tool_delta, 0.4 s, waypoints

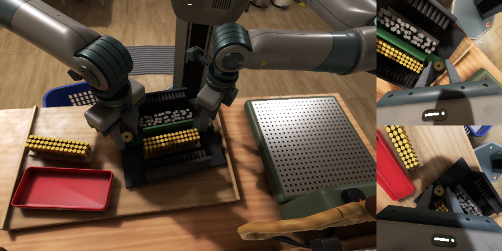R -114 522 277, 0 100 0, 57 0 82, 41. L 107 522 342, 0 100 0, 54 0 84, 41. Base. Camera 590, 8 85 53, 100 -10 0

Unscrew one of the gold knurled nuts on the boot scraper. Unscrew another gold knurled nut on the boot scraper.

R500500500499500603500 L500499500500500599500 B500500500
